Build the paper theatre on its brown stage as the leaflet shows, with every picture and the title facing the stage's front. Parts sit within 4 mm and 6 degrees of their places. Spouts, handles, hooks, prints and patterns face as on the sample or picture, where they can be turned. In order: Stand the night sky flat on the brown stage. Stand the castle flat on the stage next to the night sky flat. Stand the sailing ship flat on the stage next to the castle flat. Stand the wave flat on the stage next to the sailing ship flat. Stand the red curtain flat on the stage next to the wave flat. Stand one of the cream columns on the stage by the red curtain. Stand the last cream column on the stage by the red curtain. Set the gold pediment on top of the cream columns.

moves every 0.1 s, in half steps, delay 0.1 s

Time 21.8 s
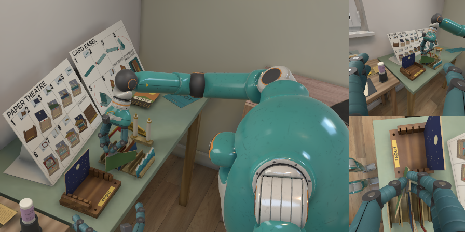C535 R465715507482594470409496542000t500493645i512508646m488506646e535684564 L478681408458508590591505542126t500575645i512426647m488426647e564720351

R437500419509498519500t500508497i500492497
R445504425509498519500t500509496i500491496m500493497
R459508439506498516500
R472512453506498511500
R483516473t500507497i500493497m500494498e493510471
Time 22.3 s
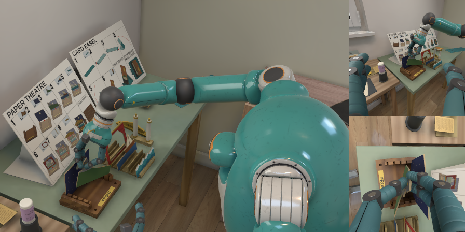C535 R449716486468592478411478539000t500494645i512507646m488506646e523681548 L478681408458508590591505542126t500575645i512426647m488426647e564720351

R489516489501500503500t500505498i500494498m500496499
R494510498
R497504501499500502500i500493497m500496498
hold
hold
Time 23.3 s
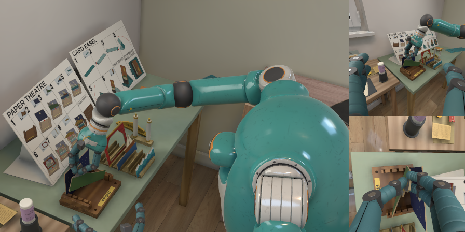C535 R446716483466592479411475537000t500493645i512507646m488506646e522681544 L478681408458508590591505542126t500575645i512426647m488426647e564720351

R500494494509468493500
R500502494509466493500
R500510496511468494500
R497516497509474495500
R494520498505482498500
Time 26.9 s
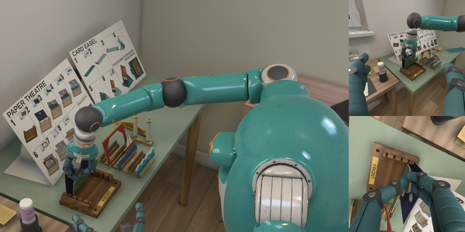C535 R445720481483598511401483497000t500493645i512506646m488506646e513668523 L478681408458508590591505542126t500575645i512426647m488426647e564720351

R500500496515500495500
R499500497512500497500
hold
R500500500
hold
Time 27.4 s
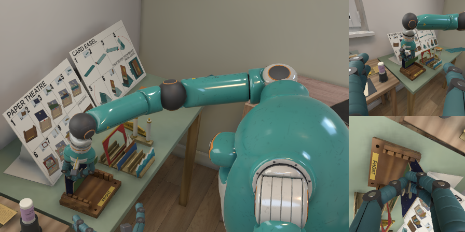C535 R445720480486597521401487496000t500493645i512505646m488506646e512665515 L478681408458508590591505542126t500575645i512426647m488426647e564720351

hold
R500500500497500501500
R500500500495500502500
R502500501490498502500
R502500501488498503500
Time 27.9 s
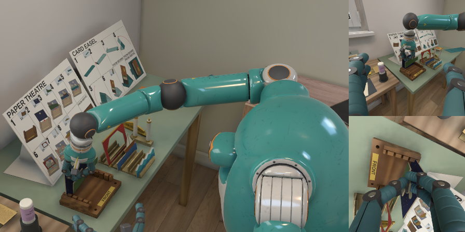C535 R445720480485597519401485496000t500493645i512505646m488506646e512666518 L478681408458508590591505542126t500575645i512426647m488426647e564720351

R501500503488498503500
R501500503490498504500e505516524
R500500500492498503500
R500500500493498501500
hold
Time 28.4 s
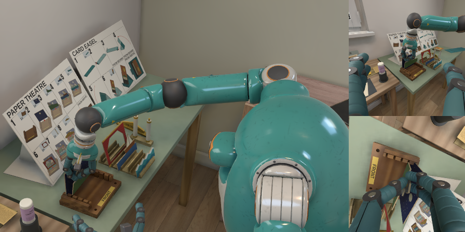C535 R445720480482598509402482496000t500493645i512505646m488506646e513669524 L478681408458508590591505542126t500575645i512426647m488426647e564719351

hold
Rt500506497i500496498
hold
hold
R499502502
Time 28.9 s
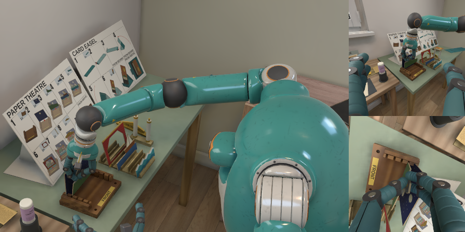C535 R445720481482598508402482496000t500494645i512506646m488506646e513669525 L478681408458508590591505542126t500575645i512426647m488426647e564719351

R497504501
R497508501
R498510499
R498510499499498502500
R498508499
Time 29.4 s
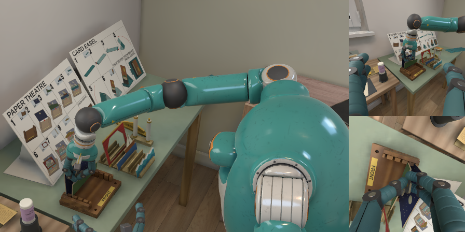C535 R445722481482598508402482496000t500494645i512506645m488506646e513669524 L478681408458508590591505542126t500575645i512426647m488426647e564719351

R498506499501500503500
R499504497503500503500
R499504497501500507500
R500504500502500512500
R501504503
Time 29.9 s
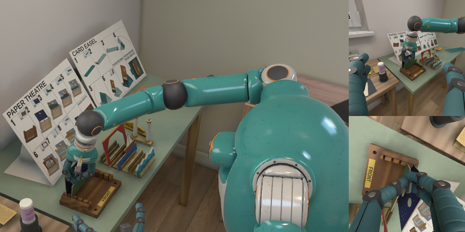C535 R444723480478597508402478495000t500494645i512506645m488506646e514670525 L478681408458508590591505542126t500575645i512426647m488426647e564719351

hold
hold
hold
R499502502499498502500
R498504504500498506500
R498508506502500512500
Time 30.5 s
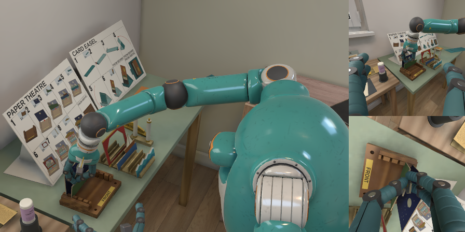C535 R444724481474596509404474494000t500494645i512506645m488506646e514672528 L478681408458508590591505542126t500575645i512426647m488426647e564719351

R498508504503500514500
R499508502504498517500
R499508502505498519500
R499510502506500518500
R499512502505500515500
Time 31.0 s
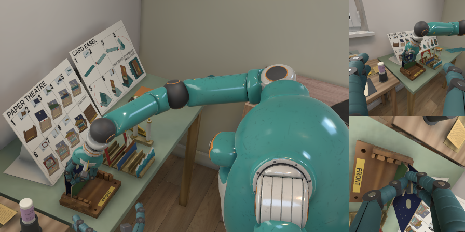C535 R443726482459591512409460492000t500494645i512506645m488506646e516675532 L478681408458508590591505542126t500575645i512426647m488426647e564719351

R499510502503500512500
R500508500502500510500
R500504500
hold
hold
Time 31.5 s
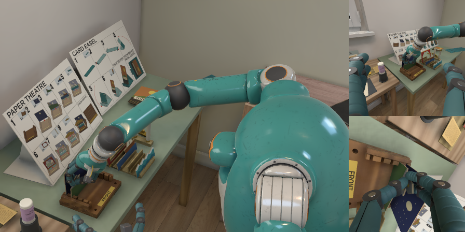C535 R443728482452587514412452492000t500494644i512506645m488506646e517677534 L478681408458508590591505542126t500575645i512426647m488426647e564719351

hold
Rt500503499i500498499m500498499
R500500500t500499500i500499500m500499500
R500490500t500498500i500501500m500501500
R502480501t500497500i500503500m500503500
R503466503t500497500i500503500m500504500
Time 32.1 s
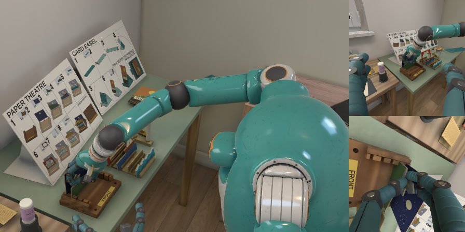C535 R443727482452587514412453492000t500492645i512507646m488507646e517676534 L478681408458508590591505542126t500575645i512426647m488426647e564719351

R504460510498502499500i500503500e499488517
R511458526492506499500e507494535
R521466544484508496500t500496500i500504500m500504500
R532474563479512493500t500495500i500505500m500505500
R539488582475516492500t500495501i500505501
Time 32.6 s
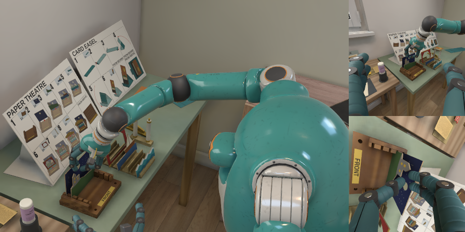C535 R446717489454588509411454499007t500488645i512512646m488512646e518674542 L478681408458508590591505542126t500575645i512426647m488426647e564720351

R545496593471518492500
R548500596469520491500e571524595
R549502599467520490500t500499500e579524590
R549504599467520490500e583518585
R549504599469520491500e588512579
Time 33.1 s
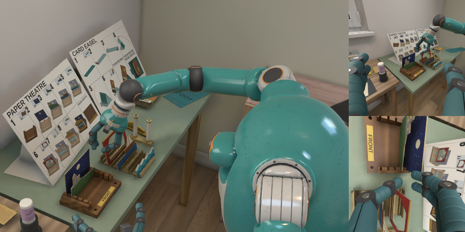C535 R459716514461592490410465526015t500484646i512515647m488515647e534678567 L478681408458508590591505542126t500575645i512426647m488426647e564719351

R549504599469520491500
R547502598469520491500
R546506591471518492500
R541508578475516494500
R534512564481512494500
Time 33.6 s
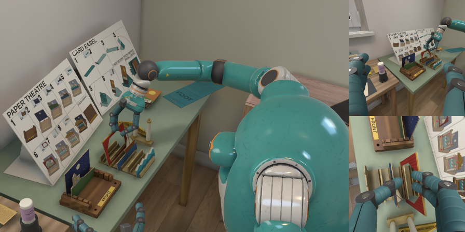C535 R472717539465589471415482549015t500483646i512515647m488515647e558679585 L478681408458508590591505542126t500575645i512426647m488426647e564719351

R524514545486508496500
R515514526492506499500
R509510510496504498500
R501504503
hold
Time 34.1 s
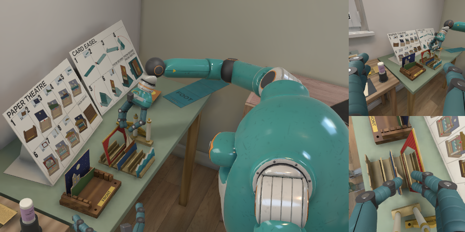C535 R477720547465587465418489556015t500483646i512515647m488515647e569680589 L478681408458508590591505542126t500575645i512426647m488426647e564719351

hold
R503512499498496495500
R503524497495494491500t500503500i500497500m500497500
R506536496495494491500t500504499i500497499m500498499
R509542495496496494500t500502500i500498500m500498500
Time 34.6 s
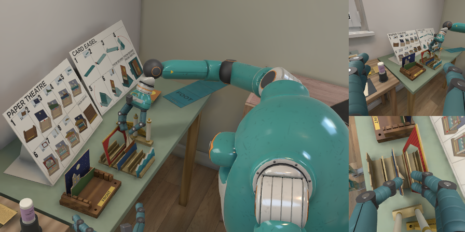C535 R477723546469587462416494554013t500485646i512514647m488514647e568681588 L478681408458508590591505542126t500575645i512426647m488426647e564719351

R509544495t500504499i500497499m500497499
R508540497t500500501i500500501m500499500
R508530497t500499500
R505522498i500501500
hold
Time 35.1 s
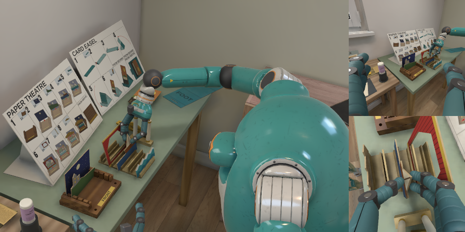C535 R479733545471587460415496553009t500486645i512513647m488512646e569685587 L478681408458508590591505542126t500575645i512426647m488426647e564719351

R500504500
hold
Rt500504500i500496500m500496500
hold
Rt500504500i500496500
Rt500504500i500495500m500496500
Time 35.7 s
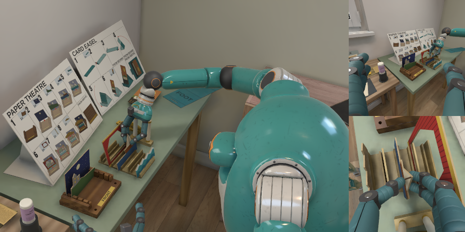C535 R479734545471587460415496553004t500489645i512510646m488509646e569686587 L478681408458508590591505542126t500575645i512426647m488426647e564719351

Rt500504500i500495500
Rt500501500i500498500m500501500
Rt500504498i500498499m500498499
Rt500508496i500495497m500495497
Rt500510495i500493496m500492497
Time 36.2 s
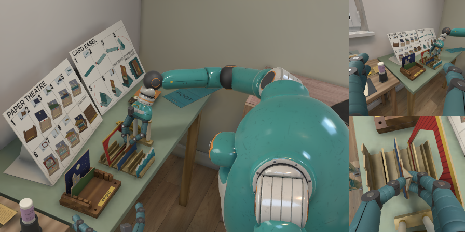C535 R479734545471587460415496553000t500491645i512508647m488509646e569686587 L478681408458508590591505542126t500575645i512426647m488426647e564719351

Rm500492497
Rt500510496i500492497
hold
hold
R500494500500498500500
R499486502
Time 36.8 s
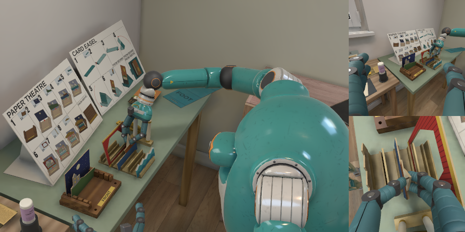C535 R479734545471587460415496553000t500492645i512507646m488508646e569686587 L478681408458508590591505542126t500575645i512426647m488426647e564719351

R497476501500496500500
R500470496501494503500
R498468484501492503500e492496499
R492468473501490503500
R481468453502490505500
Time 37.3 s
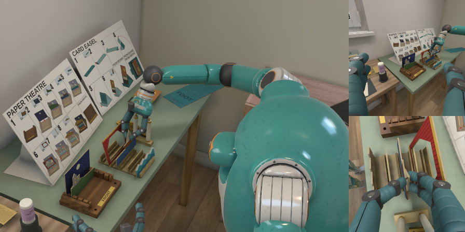C535 R479728544472587459413495549000t500492645i512507646m488508646e568683587 L478681408458508590591505542126t500575645i512426647m488426647e564719351

R471472436504492506500
R463480419504496506500
R455486407504498506500
R451488401506498507500
R450488403506498507500
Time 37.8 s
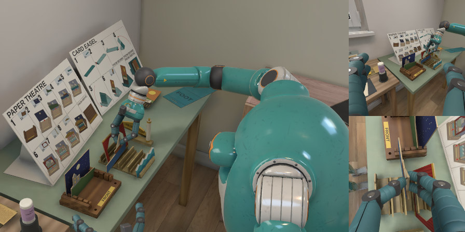C535 R471721526470587461411489543000t500492645i512507646m488508646e556684581 L478681408458508590591505542126t500575645i512426647m488426647e564719351

R453490406506498507500
R458494419506498507500
R466502438504498506500
R472508453
R480510474501500503500
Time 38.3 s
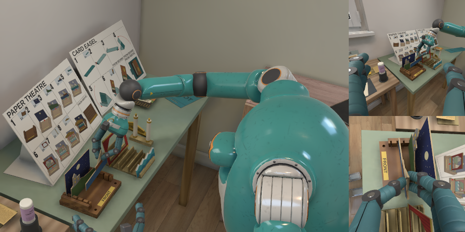C535 R459720503466587465411482541000t500492645i512507646m488508646e539685567 L478681408458508590591505542126t500575645i512426647m488426647e564719351

R489512491
R494508498
hold
R500500500
hold
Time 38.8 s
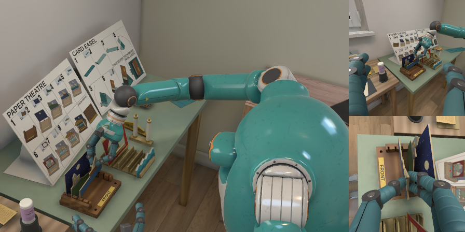C535 R456722500465587465411480541000t500492645i512507646m488508646e536686564 L478681408458508590591505542126t500575645i512426647m488426647e564719351

hold
R499504502500502504500
R499506502501504507500
R499508502501504507500
R499508502501504507500
R499506502e507514499
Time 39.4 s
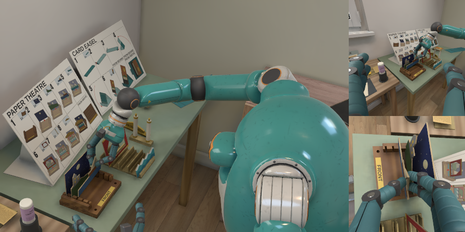C535 R456723500460586467413476543000t500492645i512507646m488508646e538687565 L478681408458508590591505542126t500575645i512426647m488426647e564719351

Re503508497
hold
hold
R500502500
R500504500
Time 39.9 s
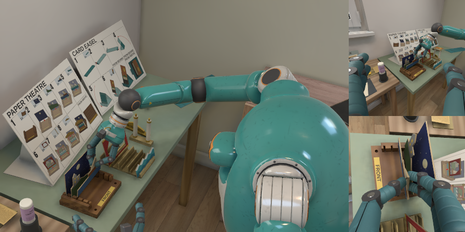C535 R455724500459585467413475543000t500492645i512507646m488508646e539688565 L478681408458508590591505542126t500575645i512426647m488426647e564719351

R500506500
R498508499
R498510499
R500510500
R499508502
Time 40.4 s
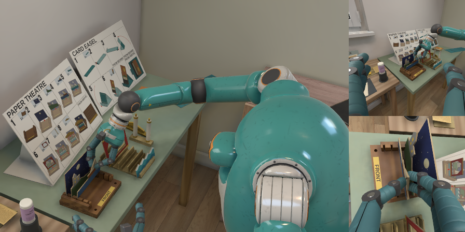C535 R455725500459585467413475543000t500492645i512507646m488508646e539689564 L478681408458508590591505542126t500575645i512426647m488426647e564719351

R498506499
R499506497
R499506497499502502500
R500506500500502504500
R500508500500502506500
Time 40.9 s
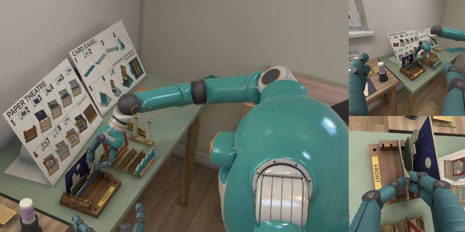C535 R455727500458585468414474544000t500492645i512507646m488508646e539690564 L478681408458508590591505542126t500575645i512426647m488426647e564719351

R501510503498504506500
R501512503498504506500
R498512504498504504500
R497512503498504504500
R497512501499504502500
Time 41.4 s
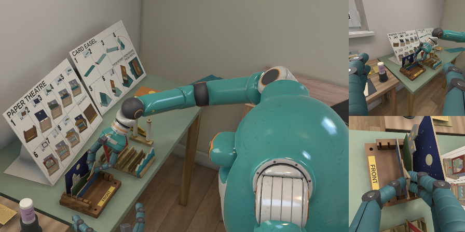C535 R454730501453582468417471547000t500492645i512507646m488508646e542693565 L478681408458508590591505542126t500575645i512426647m488426647e564719351

R499512502499504502500
R499510502499504502500
hold
R500502500
hold
hold
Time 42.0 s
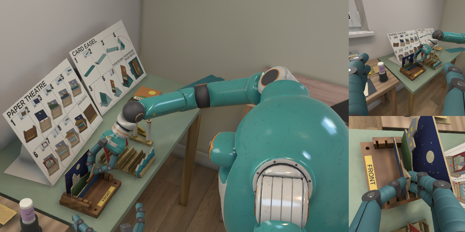C535 R454732501451581469419470550000t500492645i512507646m488508646e543694565 L478681408458508590591505542126t500575645i512426647m488426647e564719351

Rt500506497i500495498m500495498
Rt500501500i500499500m500499500
Rt500499500i500501500m500501500
Rt500497500i500503500m500503500
Rt500496500i500503500m500504500
Rt500496500i500504500
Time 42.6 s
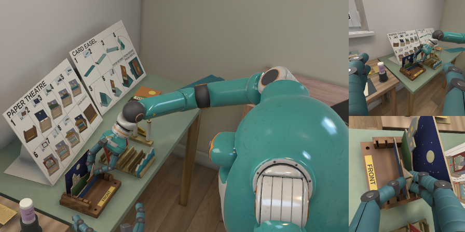C535 R454732501451581469419470550003t500490645i512510647m488510646e543694565 L478681408458508590591505542126t500575645i512426647m488426647e564719351

Rt500497500m500502500
Rm500501500
R500496500t500499500m500501500
R500486500
R500474500
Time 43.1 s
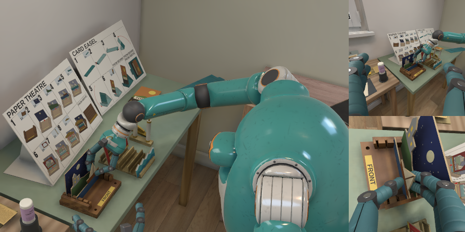C535 R454732501451581469419470550010t500486645i512513647m488513647e543694565 L478681408458508590591505542126t500575645i512426647m488426647e564719351

R500466504501500498500
R506462511504500495500
R516464520506500492500
R528472527508500486500t500496500i500504500m500503500
R547488533512498481500
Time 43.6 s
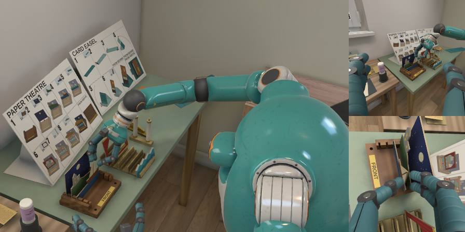C535 R457723504455584471417472549010t500486645i512513647m488513647e541689567 L478681408458508590591505542126t500575645i512426647m488426647e564719351

R562504533516498478500t500497500i500503500
R577520528517500475500
R582526526518500473500e513496514
R581528530519498471500e513498514
R571526532516498472500
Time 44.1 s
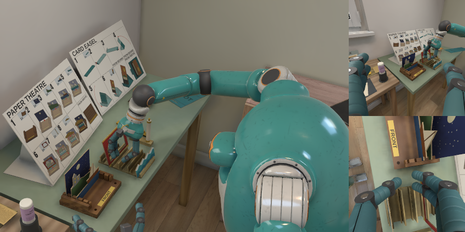C535 R476726513474596485412484545017t500482646i512517647m488516647e544685573 L478681408458508590591505542126t500575645i512426647m488426647e564719351

R556524532514500478500
R540520528511500485500
R526518522507500488500
R513512514
R506506507502500496500
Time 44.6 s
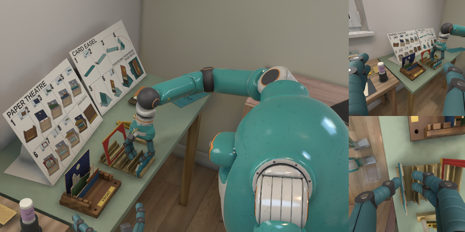C535 R488732521490599495410493543017t500482646i512517647m488516647e548684576 L479681408458508590591505542126t500575645i512426647m488426647e564720351

R501502503
hold
hold
R501512498502498501500
R502522496503498503500t500504500i500496500m500497500
